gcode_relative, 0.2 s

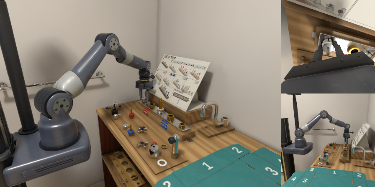R 614 232 78, 0 0 -100, 54 -84 0, 38. Base. Camera 51 -730 510, 46 82 -34, 87 -49 -1

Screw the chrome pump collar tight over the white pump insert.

G91 G1 X-0.7 Y0.6 Z-0.1 A-0.1 B0.1 C-0.2 S48.8
